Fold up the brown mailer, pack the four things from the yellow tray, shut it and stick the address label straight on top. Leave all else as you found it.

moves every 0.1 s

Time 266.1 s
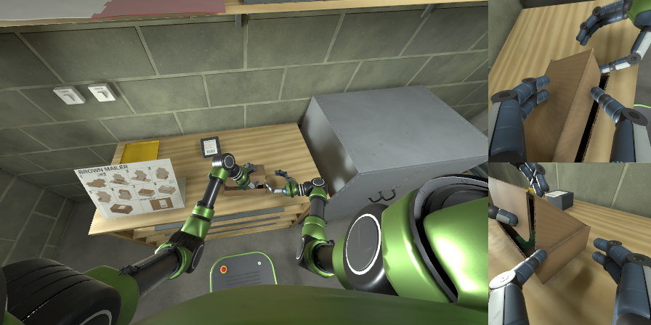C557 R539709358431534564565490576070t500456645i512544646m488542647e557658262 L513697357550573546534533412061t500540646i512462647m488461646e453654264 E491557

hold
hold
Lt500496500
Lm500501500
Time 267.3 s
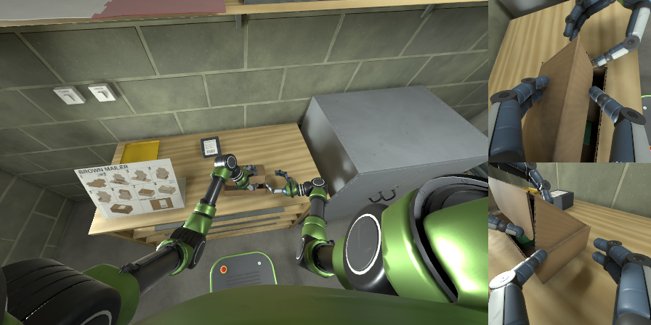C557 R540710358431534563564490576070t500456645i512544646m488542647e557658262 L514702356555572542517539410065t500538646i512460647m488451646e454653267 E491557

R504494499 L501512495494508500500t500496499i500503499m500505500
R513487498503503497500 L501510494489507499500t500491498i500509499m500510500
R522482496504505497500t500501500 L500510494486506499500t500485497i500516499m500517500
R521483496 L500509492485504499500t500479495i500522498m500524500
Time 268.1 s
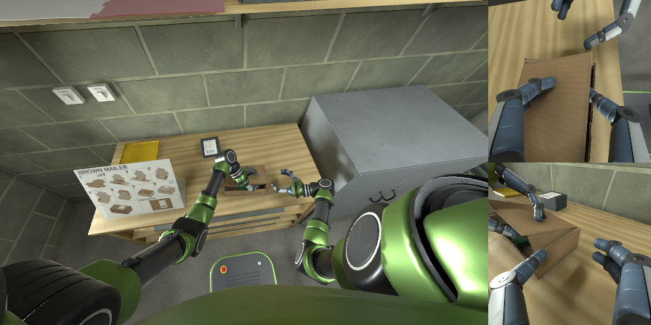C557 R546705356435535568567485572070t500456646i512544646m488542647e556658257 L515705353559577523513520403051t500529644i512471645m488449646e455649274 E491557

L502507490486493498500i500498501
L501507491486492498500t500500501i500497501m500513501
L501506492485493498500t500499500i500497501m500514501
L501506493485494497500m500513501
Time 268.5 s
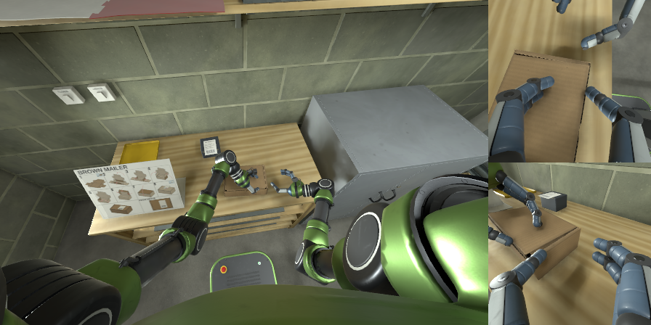C557 R545705356435535568568485572070t500456646i512544646m488542647e556658257 L515707350559579517521506402054t500532645i512468647m488454647e455649275 E491557

L501504494486495497500t500504500i500495500
L500505495t500507500i500494500m500508500
L500505497m500508500
Lm500509500
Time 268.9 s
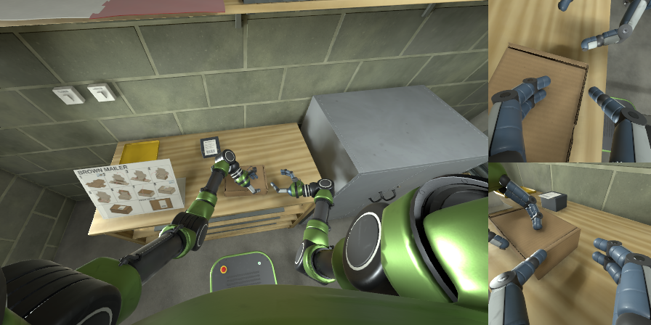C557 R545705356435535568567485572070t500456646i512544646m488542647e556658257 L516708350560579513524497403061t500538645i512463647m488457646e455647278 E491557

L499503496m500510500
L499489496m500511500
L499475496m500512500
L500473498
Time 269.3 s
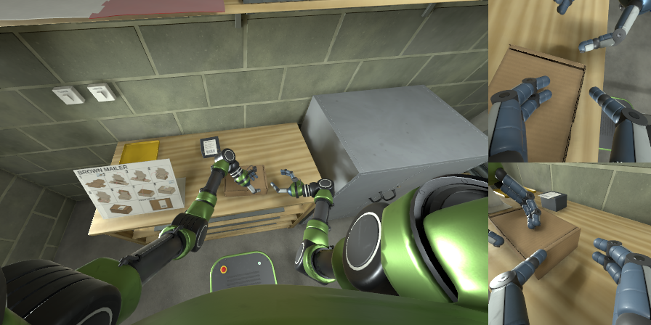C557 R545705356435535568567485572070t500456646i512544646m488542647e556658257 L516704349560579512524496403057t500539645i512463647m488467646e455648277 E491557

L500480499m500498500
Lm500495500
hold
Lm500497500
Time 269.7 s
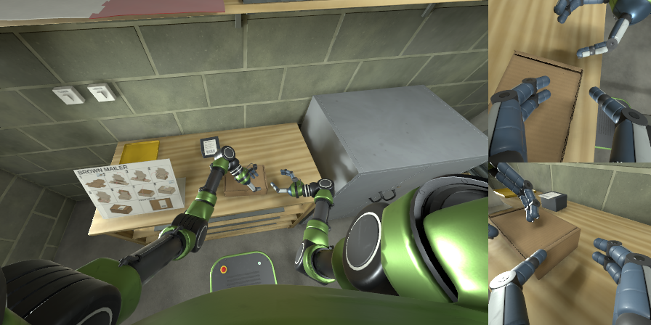C557 R545705356435535568567485572070t500456646i512544646m488542647e556658257 L516701349560579511524496403059t500539645i512463647m488463646e455648277 E491557

L499499499
R498498501497501500500t500505500i500495501m500496500 L494497502503497499500t500495500i500505500m500505500
R495496503491503500500 L486492507510493499500m500505500
R492494506485505500500t500501500i500499500m500499500 L477488513516489500500t500495500i500505500m500505500
R490493507481506500500t500506499i500495499m500495499 L471485516520488500500t500495500i500505500m500505500
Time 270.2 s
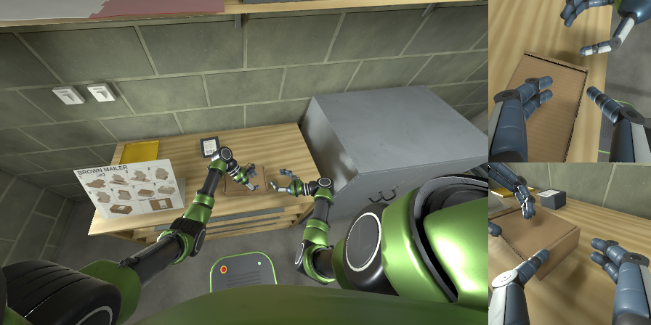C557 R544704357437540566569491572063t500460646i512540647m488540647e555658257 L513699351559578521529503404050t500534645i512467647m488467646e453650272 E491557

R490493508480506500500t500501500i500499500m500499500 L468484518522487501500t500496500i500505500m500505500
R490493508480506500500t500506499i500495499m500496499 L466484519522488501500t500499500i500501500m500501500
R490494509480506500500t500499500i500500501m500501500 L463485520523488502500t500494499i500505499m500505499
R490494509480506500500t500498500i500501500 L460487520523489504500t500498500i500502500m500502500
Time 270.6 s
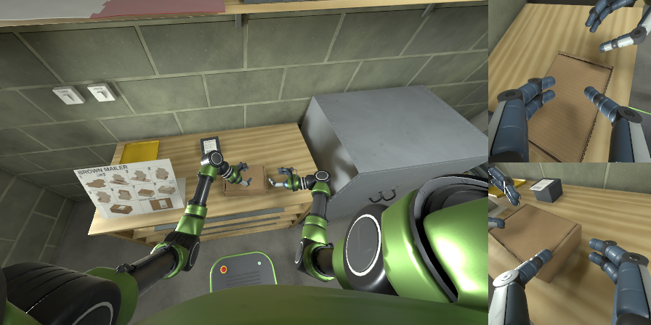C557 R542703360441554560574506567056t500464645i512537646m488537646e556658259 L503694358554571546542525412042t500530645i512471646m488471646e449654263 E491557

R491493509480506500500i500501500 L456489519524491505500t500495499i500505499m500505499
R491493508480507501500 L454492519524492507500t500501501i500500501m500500501
R491493508479507501500 L452495518524493509500
R491493509479506501500 L451498518523494510500
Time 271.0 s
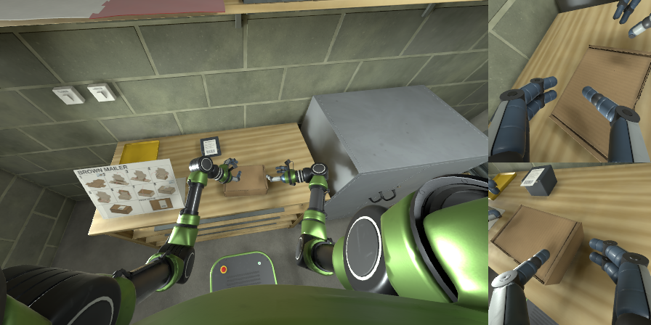C557 R539701362445566551578521559060t500461645i512538646m488538646e557658263 L488691365545559567547549426039t500529645i512473647m488473647e446656255 E491557

R490494509479506500500 L450501517523495511500i500499500m500499500
R491494509480506500500 L451504518522496512500
R491494508480506500500 L453507518522496513500
R491494508480506500500 L455511517521496514500
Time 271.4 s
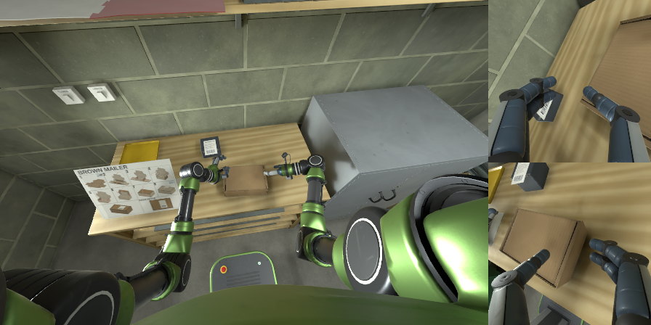C557 R536700365448576538582533547060t500461645i512538646m488538646e558657269 L473692371535546582542570443040t500529646i512472647m488472647e444657249 E491557

R491494508480506500500 L458515517521497516500
R491494509480506500500 L460518518520498517500
R491494509480506500500 L464522520520499517500
R491494510480506501500 L468526521519500518500
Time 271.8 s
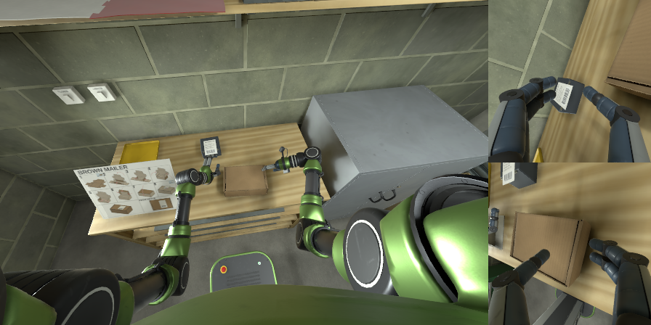C557 R534698368450583524585542533060t500461645i512538646m488538646e558655276 L460697378526532591530587461040t500529646i512472647m488472647e443658247 E491557

R491494510479506501500 L474529522518500518500
R491494510479506500500 L480533524518501519500
R490494509479506500500 L485535524517501519500
R490494509480506500500 L490536524516501518500
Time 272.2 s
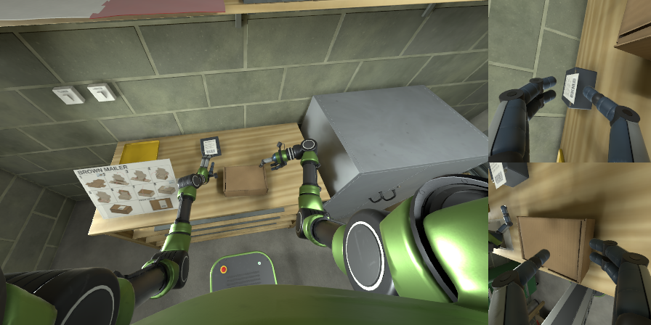C557 R531697371450586507586548517060t500461645i512538646m488538646e559652284 L452706386523518596511597480040t500529646i512472647m488472647e443657252 E491557

R492495507483505500500 L494529519512500515500
L497518512
R498498502495502500500 L499508505
hold
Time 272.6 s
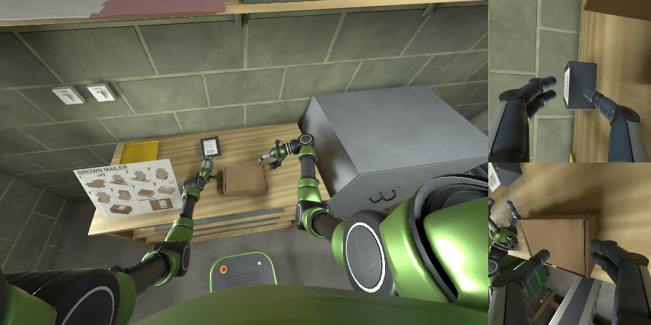C557 R529696372450587497586550506060t500461645i512538646m488538646e559650289 L451713390521510597498599490040t500529646i512472647m488472647e443655258 E491557

hold
L500499499500500500500
R499499499
hold
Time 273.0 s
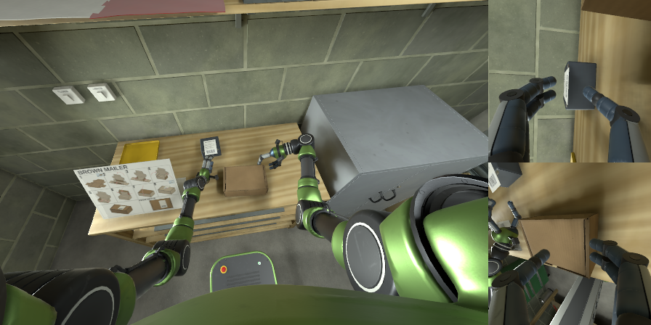C557 R529696373450587497586550505060t500461645i512538646m488538646e559650290 L451714391521510597498599490040t500529646i512472647m488472647e443655259 E491557

L500500500t500495500i500505500m500505500
L499500507i500506500
L497499515t500495500m500505500
L496499522t500497499i500503499m500502499
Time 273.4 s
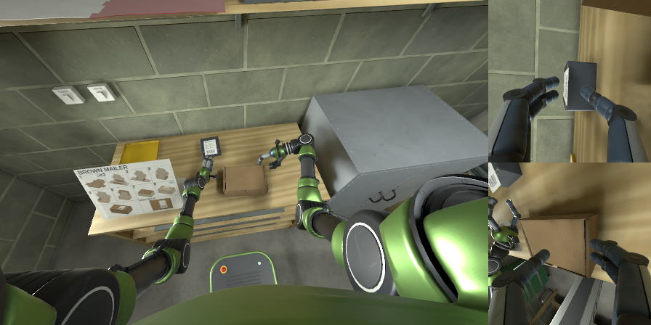C557 R529696373450587497586550505060t500461645i512538646m488538646e559650290 L451714393521510597498599490031t500525646i512477647m488476647e442655261 E491557

L495499525t500491497i500507498m500507498
L496500526t500497499i500503499m500502499
L496499524t500494498i500505499m500505499
L497499517t500503502i500498501m500499501
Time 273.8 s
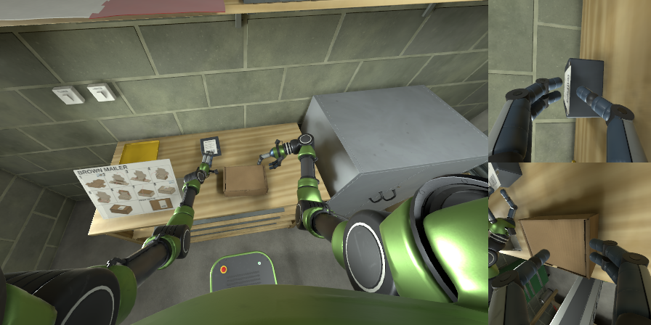C557 R529696372450587497586550505060t500461645i512538646m488538646e559650290 L449714401521510597498600490021t500519644i512481645m488481645e442651271 E491557

hold
hold
L499498500
hold
